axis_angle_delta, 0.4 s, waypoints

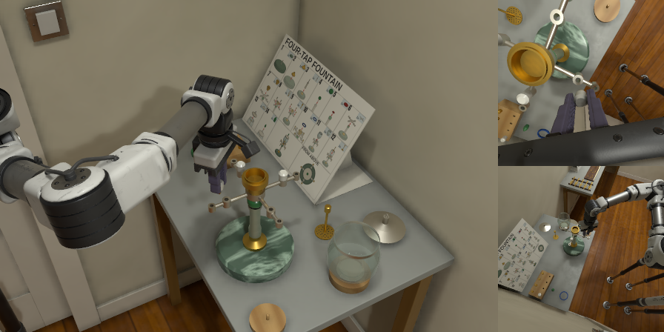R 625 -136 262, 0 0 -100, -80 -60 0, 19. Base. Camera 251 -874 1063, 38 63 -67, 85 -52 0

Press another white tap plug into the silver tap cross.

position: 0.8 -0.8 -0.7; rotation: 0.10 -0.12 0.99 0.4; gripper: 0.0
base: 0.0 0.0 0.0
